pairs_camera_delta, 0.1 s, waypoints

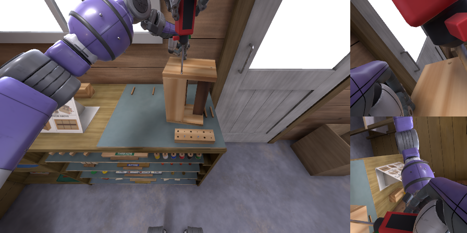R 27 -251 279, -18 -1 98, -96 22 -18, 36, tips 14 20 124, 21 71 125, 4 71 125, -13 71 122. L 34 -242 475, 25 53 81, -83 54 -10, 0, tips 21 -44 80, 17 -51 125, 6 -43 75, -10 -41 66. Base. Head 1 49. Camera 501, 0 -66 -75

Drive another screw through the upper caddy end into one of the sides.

R: position x=+1 y=+3 z=+11 rotation rx=-0.2 ry=+0.6 rz=-0.7 grip=-14 thumb thumb_x=+5 thumb_y=+38 thumb_z=-14 index index_x=-1 index_y=-21 index_z=-6 middle middle_x=+1 middle_y=-11 middle_z=-4 ring ring_x=+1 ring_y=-7 ring_z=-2 | L: position x=-2 y=+6 z=+13 rotation rx=-0.7 ry=-1.0 rz=+0.6 thumb thumb_x=+1 thumb_y=+0 thumb_z=+0 index index_x=-1 index_y=-2 index_z=+0 middle middle_x=+0 middle_y=+0 middle_z=+0 ring ring_x=+0 ring_y=+0 ring_z=+1 | base forward=+0 left=+0 turn_left=+0.0 | head pan=-0.2 tilt=+0.0
